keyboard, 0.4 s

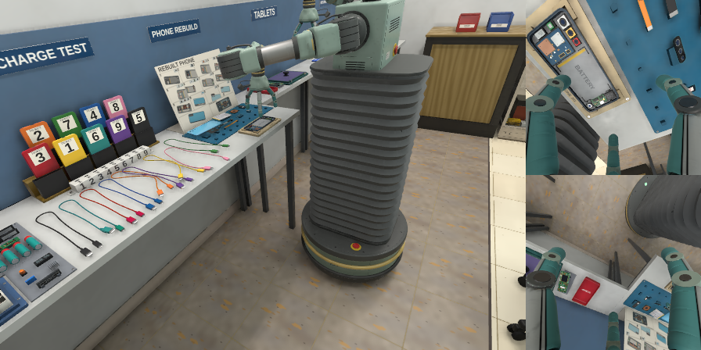R 216 229 1583, 0 100 0, -54 0 -84, 142, tips 0 -82 147, 71 41 147, -71 41 147. L -44 449 1274, 0 100 0, -85 0 53, 133, tips 0 75 147, 65 -37 148, -65 -37 147. Base. Camera 1310, -4 54 84, 100 8 0

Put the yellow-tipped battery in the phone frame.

L> a42 w13 q4 x27 thumb 0 -6 0 index -10 6 0 middle 10 7 0
